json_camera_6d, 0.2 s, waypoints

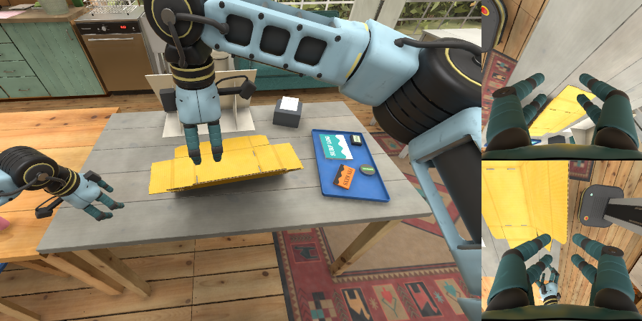R -67 -23 403, 0 69 72, 21 71 -68, 30, tips 19 -23 131, 19 23 131, -19 23 131, -19 -23 131. L -365 113 583, 11 45 88, -69 -60 40, 50, tips 19 33 131, 19 -33 131, -19 -33 131, -19 33 131. Base. Head -6 46. Camera 1390, 0 -69 -72
{"right": {"position": [-0.067, -0.023, 0.403], "rotation": [0.978, -0.148, 0.145, 0.207, 0.705, -0.678], "gripper": 0.030, "thumb": [0.019, -0.023, 0.131], "index": [0.019, 0.023, 0.131], "middle": [-0.019, 0.023, 0.131], "ring": [-0.019, -0.023, 0.131]}, "left": {"position": [-0.365, 0.113, 0.583], "rotation": [-0.712, 0.658, -0.247, -0.693, -0.602, 0.396], "gripper": 0.050, "thumb": [0.019, 0.033, 0.131], "index": [0.019, -0.033, 0.131], "middle": [-0.019, -0.033, 0.131], "ring": [-0.019, 0.033, 0.131]}, "base": [0.000, 0.000, 0.000], "head": [-0.101, 0.800]}

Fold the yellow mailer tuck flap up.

{"right": {"position": [-0.067, -0.021, 0.398], "rotation": [0.978, -0.149, 0.144, 0.207, 0.708, -0.676], "gripper": 0.030, "thumb": [0.019, -0.023, 0.131], "index": [0.019, 0.023, 0.131], "middle": [-0.019, 0.023, 0.131], "ring": [-0.019, -0.023, 0.131]}, "left": {"position": [-0.365, 0.115, 0.579], "rotation": [-0.712, 0.659, -0.244, -0.693, -0.603, 0.394], "gripper": 0.050, "thumb": [0.019, 0.033, 0.131], "index": [0.019, -0.033, 0.131], "middle": [-0.019, -0.033, 0.131], "ring": [-0.019, 0.033, 0.131]}, "base": [-0.009, 0.000, 0.003], "head": [-0.100, 0.800]}
